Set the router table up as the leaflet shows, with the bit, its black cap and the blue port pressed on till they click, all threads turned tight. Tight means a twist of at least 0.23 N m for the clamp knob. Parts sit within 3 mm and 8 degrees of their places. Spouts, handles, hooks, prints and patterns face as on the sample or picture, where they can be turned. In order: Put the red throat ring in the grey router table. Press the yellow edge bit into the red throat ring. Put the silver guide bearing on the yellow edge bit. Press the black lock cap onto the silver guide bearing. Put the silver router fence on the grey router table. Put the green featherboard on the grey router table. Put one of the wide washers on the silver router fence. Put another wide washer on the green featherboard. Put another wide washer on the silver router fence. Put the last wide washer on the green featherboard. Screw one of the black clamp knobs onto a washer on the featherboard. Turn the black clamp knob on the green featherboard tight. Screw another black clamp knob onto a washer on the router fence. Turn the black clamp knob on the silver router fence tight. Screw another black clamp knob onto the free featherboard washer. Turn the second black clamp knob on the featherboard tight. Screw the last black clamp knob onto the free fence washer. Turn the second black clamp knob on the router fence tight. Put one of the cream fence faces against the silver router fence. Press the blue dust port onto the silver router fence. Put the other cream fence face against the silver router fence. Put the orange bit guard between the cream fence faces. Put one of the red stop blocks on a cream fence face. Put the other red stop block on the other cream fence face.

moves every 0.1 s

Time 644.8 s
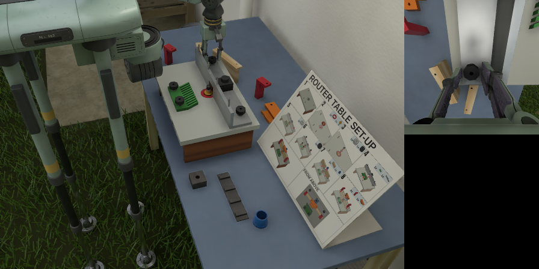C545 R510717574501600500408501461041e425659607

R500500501499443500500e500501500
R500500501500444500500e500500500
R500500500500444500500e501500500
R500500499500444500500e501502501
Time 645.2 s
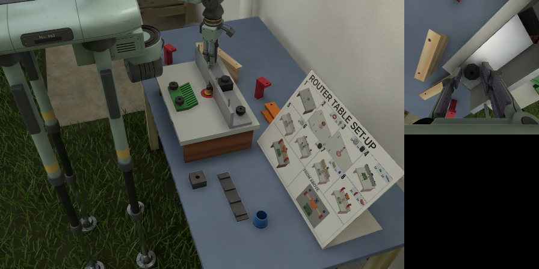C545 R510717574500600500467500406041e425659607

R500500500500444500500e501502501
R500500500500444500500e500498499
R500500500500445500500e501500500
R500500500500444500500e500497499
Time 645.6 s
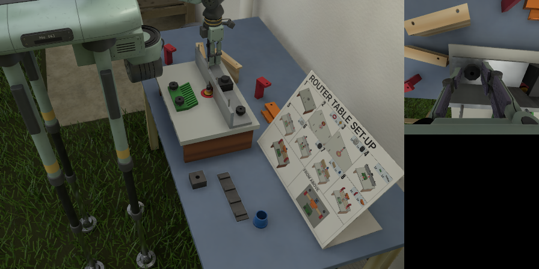C545 R510717574500600500546500411041e425659607

R500500500500443500500e500499500
R500500500500442500500e500499500
R500500500500444500500e501500500
R500500500500443500500e501502501
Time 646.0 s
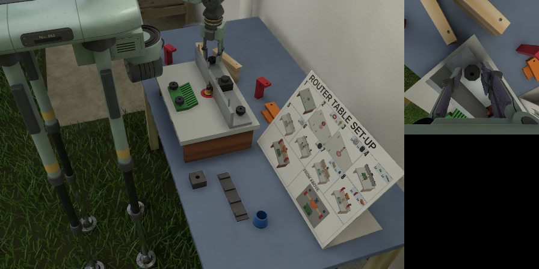C545 R510717574500600500597500475041e426658607

R500500500500444500500e501503501
R500500500500448500500e501502501
R500500500500464500500
R500500500500480500500
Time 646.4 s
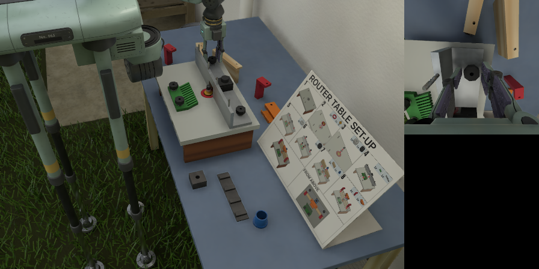C545 R510717574500600500593500537041e426659607

R500500500500492500500
hold
hold
R500500500500500500486
hold
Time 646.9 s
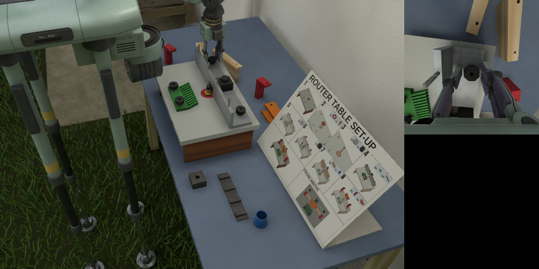C545 R510717574500600500591500541041e425657606

hold
hold
hold
hold
